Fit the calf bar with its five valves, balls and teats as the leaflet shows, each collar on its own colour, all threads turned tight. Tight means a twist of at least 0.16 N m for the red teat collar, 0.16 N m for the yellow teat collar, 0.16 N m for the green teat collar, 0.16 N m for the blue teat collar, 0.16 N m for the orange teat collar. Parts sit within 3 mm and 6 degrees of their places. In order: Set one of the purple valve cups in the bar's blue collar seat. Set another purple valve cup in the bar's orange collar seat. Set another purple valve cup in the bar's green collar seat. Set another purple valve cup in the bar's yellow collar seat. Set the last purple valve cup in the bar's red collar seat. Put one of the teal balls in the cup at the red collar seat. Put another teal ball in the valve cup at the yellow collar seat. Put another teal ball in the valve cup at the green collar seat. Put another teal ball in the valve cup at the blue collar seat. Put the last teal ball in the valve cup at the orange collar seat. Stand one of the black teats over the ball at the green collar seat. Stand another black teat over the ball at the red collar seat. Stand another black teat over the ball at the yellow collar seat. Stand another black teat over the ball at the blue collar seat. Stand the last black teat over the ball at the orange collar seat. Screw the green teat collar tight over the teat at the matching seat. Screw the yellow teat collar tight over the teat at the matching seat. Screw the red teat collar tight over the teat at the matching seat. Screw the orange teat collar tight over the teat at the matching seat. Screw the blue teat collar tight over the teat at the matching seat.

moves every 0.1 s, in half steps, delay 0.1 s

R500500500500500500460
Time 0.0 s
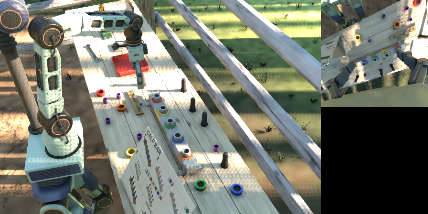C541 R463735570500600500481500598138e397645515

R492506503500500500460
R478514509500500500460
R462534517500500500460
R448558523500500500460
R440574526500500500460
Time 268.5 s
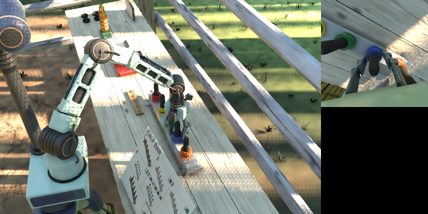C541 R504796543500600500596500470058e435674530

R500498500500390500500
R499500502500390500500
R499500502500390500500
R500500500500390500500
R500500500502392501500e518492473
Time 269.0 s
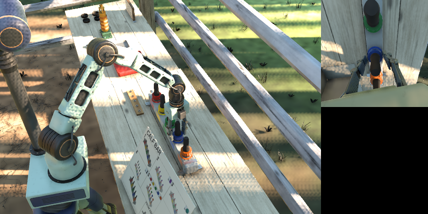C541 R504796543501600500573500568058e440670521

R500500500501390503500
R498500499499388502500
R500500500500390500500
R500500500500392500500
R500500500500428500500
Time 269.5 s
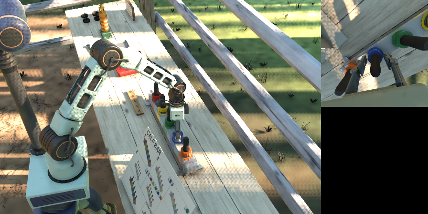C541 R504796543500600500489500599058e444669515

R500500500502470501500
hold
R500500500500502500483
hold
hold
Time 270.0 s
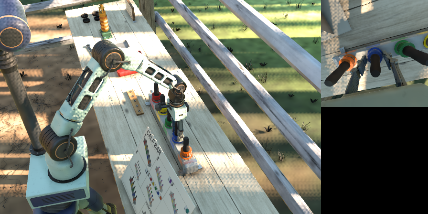C541 R504796543500600500467500594051e446668512

R500500500500500500500
hold
hold
R501500498500500500493
R501500498500500500504
hold
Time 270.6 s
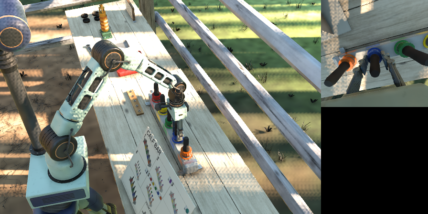C541 R504796543500600500467500594046e446668512

hold
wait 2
R501500498500516500500
R501500498500532500500
R501500498500540500500
R501500498500540500500
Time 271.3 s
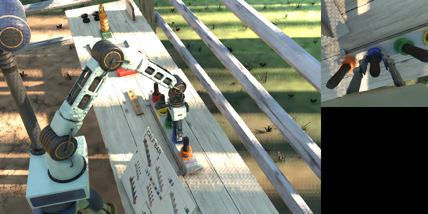C541 R504796543500600500481500598046e445669513

R501500498500532500500
R500500500500494500500
hold
hold
hold
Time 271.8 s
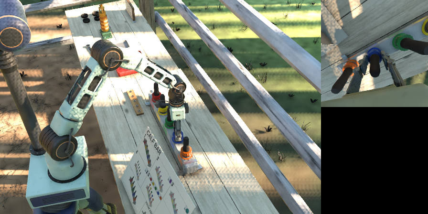C541 R504796543500600500490500599046e444669514

hold
R500500500500498500512
hold
hold
hold
R500496500
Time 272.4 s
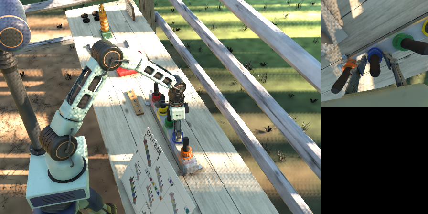C541 R504796543500600500489500599058e444669514

R500478500
R500454500
R500424500
R500402500500500500532
R494394495
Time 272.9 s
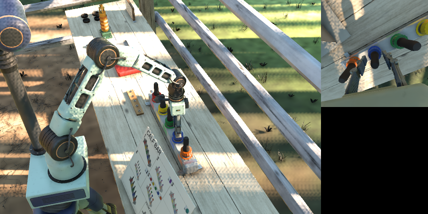C541 R504786543500600500489500599058e441664511

R487392491
R479394487
R474396485
R471404481
R471412481
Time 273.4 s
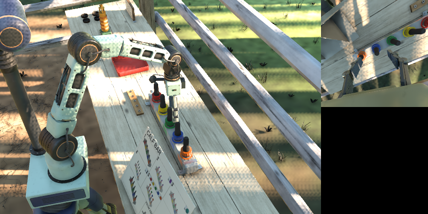C541 R500757541501600501489500599090e428654501

R479436487
R488460492
R494482495
R496494498
hold
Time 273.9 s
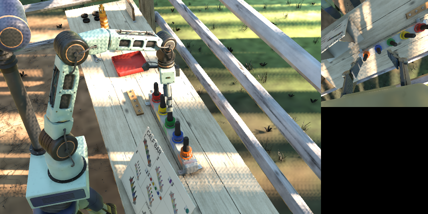C541 R495741537500600500489500599090e421649495

hold
hold
hold
hold
hold
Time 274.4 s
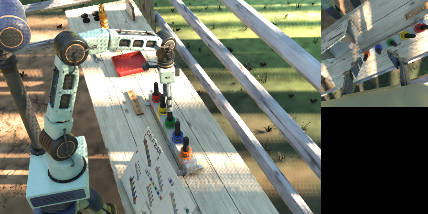C541 R495741537500600500489500599090e421649495

hold
hold
hold
hold
hold
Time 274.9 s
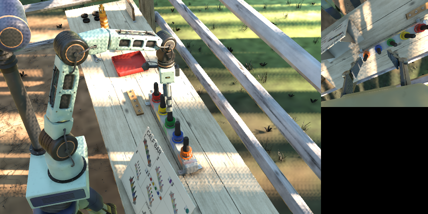C541 R495741537500600500489500599090e421649495

done
